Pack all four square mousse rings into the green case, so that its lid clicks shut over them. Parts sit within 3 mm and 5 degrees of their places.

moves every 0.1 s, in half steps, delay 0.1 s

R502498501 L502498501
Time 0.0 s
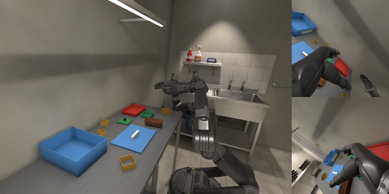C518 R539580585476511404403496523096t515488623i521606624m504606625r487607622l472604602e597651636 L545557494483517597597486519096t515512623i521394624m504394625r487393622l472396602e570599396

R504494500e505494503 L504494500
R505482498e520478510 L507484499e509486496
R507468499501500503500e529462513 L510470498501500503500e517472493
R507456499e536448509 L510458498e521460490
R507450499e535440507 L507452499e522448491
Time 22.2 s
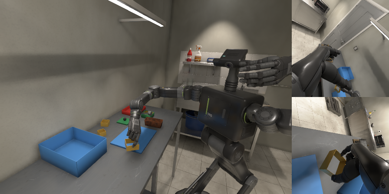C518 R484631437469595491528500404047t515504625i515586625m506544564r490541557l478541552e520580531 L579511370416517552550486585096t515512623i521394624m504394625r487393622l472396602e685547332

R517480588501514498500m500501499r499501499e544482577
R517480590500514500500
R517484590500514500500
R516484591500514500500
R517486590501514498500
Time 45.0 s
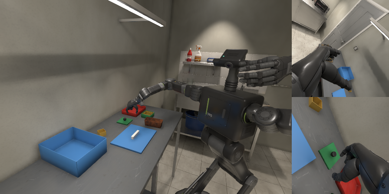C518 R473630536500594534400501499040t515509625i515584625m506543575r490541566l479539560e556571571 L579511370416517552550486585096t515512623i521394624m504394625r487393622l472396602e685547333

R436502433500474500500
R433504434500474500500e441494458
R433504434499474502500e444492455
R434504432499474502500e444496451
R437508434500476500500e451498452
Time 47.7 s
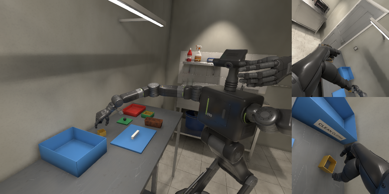C518 R423637486478594526422499437040t515509625i515584625m506543575r490541566l479539560e517575527 L579511370416517552550486585096t515512623i521394624m504394625r487393622l472396602e685547333

R500550500501500498500t500507500i500491500
R500542500t500511500i500488500
R500524500t500510500i500495500
Rt500498500
R500502500t501503499i501494499m500500499r500500499l500500499
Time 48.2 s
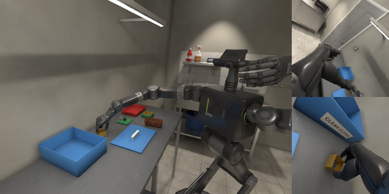C518 R423646486479594526422500437029t514516625i515577626m506543575r490541566l479539560e517580525 L579511370416517552550486585096t515512623i521394624m504394625r487393622l472396602e685547333

Rt501508498i501487498m500500497r500500497l500500497
Rt501514498i501485498l501500497
Rt501514498m500500497r500500497l501501497
Rt501516498i502486498m500500497r500500497l501501497
R503490504m500500497r500500497
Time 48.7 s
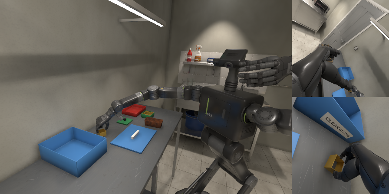C518 R423647486479594526422500437028t515515624i515574625m506543571r490541563l479540556e517580525 L579511370416517552550486585096t515512623i521394624m504394625r487393622l472396602e685547333

R509474509500502500500m500500497r500500497l500500498
R520458522500508500500
R537450537500516500500i501485497m500500497r500501497l500500498
R552454552500522500500e529460569
R558462557498524499500m500500497l500501498e536466570
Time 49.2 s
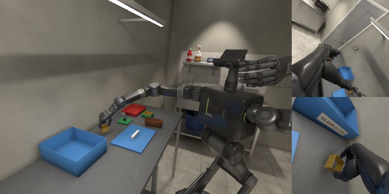C518 R427640490481594527419500441028t515516624i515575626m506543567r490541559l479540553e520576533 L578511370416517552550486585096t515512623i521394624m504394625r487393622l472396602e685547333

R562472559498524499500m500501498r499501498e542482571
R561480561501524498500e543492565
R561484561501526498500e544494559
R561484561500526500500m500501499r500501499l500501500
R563488564501524498500
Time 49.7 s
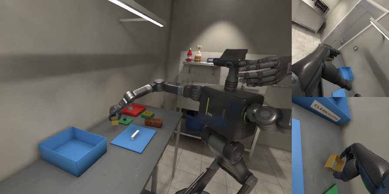C518 R444632508488594531407500463029t515516624i515574625m506544564r490542556l478541551e530570550 L579511370416517552550486585096t515512623i521394624m504394625r487393622l472396602e685547332

R563490564501524498500
R562490564501524498500
R561492561501524498500
R561494561501524498500
R563496562500524500500
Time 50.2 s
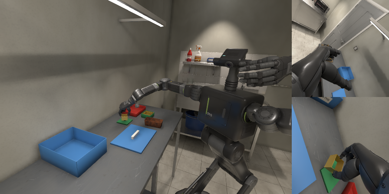C518 R460630523494594533402500481029t515516624i515574625m506545563r490543556l478542551e544571564 L579511370416517552550486585096t515512623i521394624m504394625r487393622l472396602e685547332

R562496564500524500500
R562496564501524498500
R563498562501524498500e560506531
R563500562501526498500e562508528
R560500563501526498500e563508526
